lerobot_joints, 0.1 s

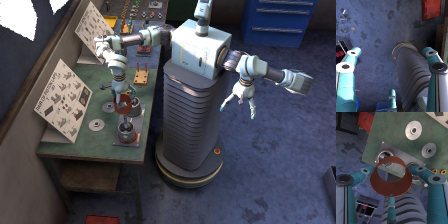R joints 94 36 -77 100 144 -132 -92, 498 -178 274, 0 0 -100, -90 -43 0, 88, tips 0 -54 147, 44 25 146, -45 25 146. L joints 137 73 -99 123 -117 147 -49, 305 369 385, 0 0 -100, 72 -70 0, 142, tips 0 82 147, 71 -41 147, -71 -41 147. Torso joints 389. Base. Camera 1303 620 1390, -57 -37 -73, -56 83 2
{"right_j1.pos": 94.0, "right_j2.pos": 36.2, "right_j3.pos": -76.5, "right_j4.pos": 99.9, "right_j5.pos": 144.2, "right_j6.pos": -132.4, "right_j7.pos": -92.4, "right_grip.pos": 62, "right_thumb_x.pos": 0.0, "right_thumb_y.pos": -53.8, "right_thumb_z.pos": 146.6, "right_index_x.pos": 44.0, "right_index_y.pos": 25.1, "right_index_z.pos": 146.3, "right_middle_x.pos": -45.4, "right_middle_y.pos": 24.5, "right_middle_z.pos": 146.3, "left_j1.pos": 137.0, "left_j2.pos": 73.3, "left_j3.pos": -99.0, "left_j4.pos": 122.9, "left_j5.pos": -117.2, "left_j6.pos": 146.8, "left_j7.pos": -48.5, "left_grip.pos": 100, "left_thumb_x.pos": 0.0, "left_thumb_y.pos": 82.0, "left_thumb_z.pos": 146.6, "left_index_x.pos": 71.1, "left_index_y.pos": -41.0, "left_index_z.pos": 146.5, "left_middle_x.pos": -71.1, "left_middle_y.pos": -41.0, "left_middle_z.pos": 146.5, "t1.pos": 388.7, "forward.pos": 0.0, "left.pos": 0.0, "turn_left.pos": 0.0}

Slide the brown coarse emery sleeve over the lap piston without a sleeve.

{"right_j1.pos": 89.1, "right_j2.pos": 31.6, "right_j3.pos": -74.6, "right_j4.pos": 96.6, "right_j5.pos": 138.2, "right_j6.pos": -131.8, "right_j7.pos": -96.1, "right_grip.pos": 52, "right_thumb_x.pos": 0.0, "right_thumb_y.pos": -41.1, "right_thumb_z.pos": 145.7, "right_index_x.pos": 27.5, "right_index_y.pos": 15.5, "right_index_z.pos": 143.8, "right_middle_x.pos": -29.8, "right_middle_y.pos": 15.4, "right_middle_z.pos": 144.3, "left_j1.pos": 137.0, "left_j2.pos": 73.3, "left_j3.pos": -98.8, "left_j4.pos": 123.0, "left_j5.pos": -117.0, "left_j6.pos": 146.7, "left_j7.pos": -48.4, "left_grip.pos": 100, "left_thumb_x.pos": 0.0, "left_thumb_y.pos": 82.0, "left_thumb_z.pos": 146.6, "left_index_x.pos": 71.1, "left_index_y.pos": -41.1, "left_index_z.pos": 146.5, "left_middle_x.pos": -71.1, "left_middle_y.pos": -41.0, "left_middle_z.pos": 146.5, "t1.pos": 388.6, "forward.pos": 0.1, "left.pos": 0.1, "turn_left.pos": 0.0}
